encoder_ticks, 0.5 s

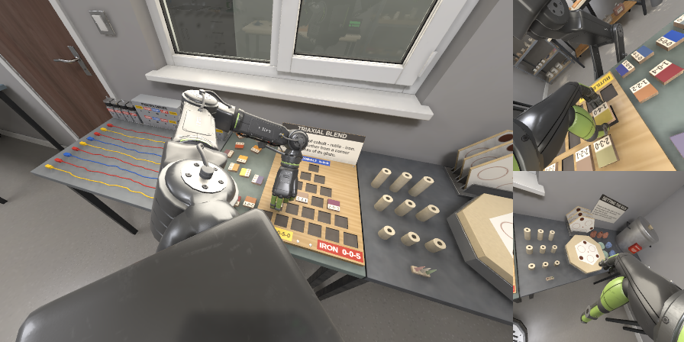R joints 129 40 -84 101 -87 97 -119, 448 -145 478, 0 0 -100, 100 0 0, 96, tips 15 -12 123, 21 106 124, 4 106 125, -13 107 122, -28 104 102. L joints 61 77 -84 106 -66 83 67, 282 337 49, -1 -1 -100, 70 71 -2, 37, tips 15 -20 124, 23 -72 125, 6 -72 125, -10 -42 56, -22 -42 51. Torso joints 390. Base. Head 63 49. Camera 58 71 596, 30 58 -75, 89 -46 0
3516,2500,1092,3195,1058,3150,698,96,15,-12,123,21,106,124,4,106,125,-13,107,122,-28,104,102,2744,2926,1089,3249,1300,2988,2808,37,15,-20,124,23,-72,125,6,-72,125,-10,-42,56,-22,-42,51,390,0,0,2048,2759,2602

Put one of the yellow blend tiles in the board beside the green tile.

3516,2500,1092,3196,1058,3150,699,96,15,-12,123,21,106,124,4,106,125,-13,107,122,-28,104,102,2731,2906,1082,3228,1288,2983,2785,22,16,-38,120,22,-64,123,6,-62,123,-11,-42,56,-21,-41,51,390,0,0,2048,2757,2602
